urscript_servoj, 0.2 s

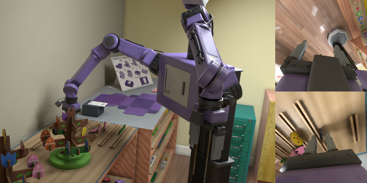R joints 124 51 -6 81 133 43 -62, 436 -559 846, -1 0 -100, 54 -84 0, 32. L joints 155 -14 -57 118 52 -75 -48, 333 483 1149, 0 0 -100, 0 -100 0, 94. Torso joints 816. Base. Camera 922 1194 1560, -44 -86 -27, -90 44 6
servoj([2.1705, 0.8840, -0.1122, 1.4162, 2.3257, 0.7489, -1.0764]) # right
rq_move(167) # right
servoj([2.7122, -0.2433, -0.9908, 2.0527, 0.9162, -1.3020, -0.8305]) # left
rq_move(0) # left
set_torso([0.816])
set_base([0.000, 0.000, 0.0000])

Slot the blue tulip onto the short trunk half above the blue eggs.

servoj([2.1513, 0.8828, -0.1036, 1.4099, 2.3363, 0.7367, -1.0765]) # right
servoj([2.7115, -0.2423, -0.9908, 2.0529, 0.9161, -1.3010, -0.8314]) # left
set_base([0.000, 0.000, 0.0001])
